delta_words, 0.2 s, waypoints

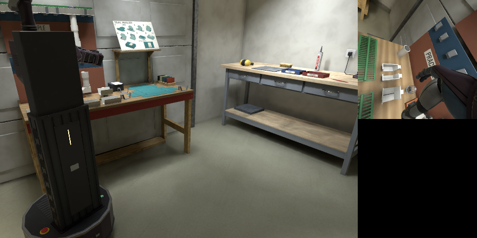R -869 309 1806, 14 98 15, -97 10 22, 72, tips 12 -3 105, 20 81 106, 5 82 105, -8 33 56, -18 33 50. Base. Camera 1301, 0 36 93, 100 -1 0

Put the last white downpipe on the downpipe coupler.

R left 42 down 25 near 33 tipaway 1 cw 7 open 1t500500500i500501500m500501500r500500500l500500500 B500500500
